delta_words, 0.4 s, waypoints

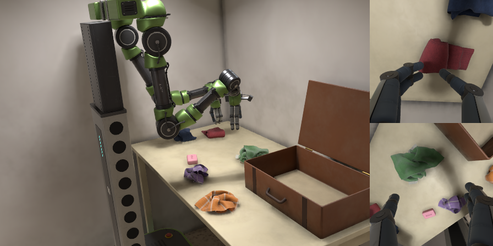R 202 563 1679, 6 100 3, -30 5 -95, 126, tips 0 -75 146, 12 74 147, -12 74 147. L 126 707 2153, 0 100 1, -40 -1 92, 31, tips 0 24 145, 12 -23 146, -12 -24 146. Base. Camera 815, -3 31 95, 100 9 0

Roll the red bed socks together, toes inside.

R right 0t500500500i500499501m500500500 L right 10 down 64 near 17 tipaway 10 cw 12 tipleft 3 open 4t500502500i500498500m500498500 B500500500
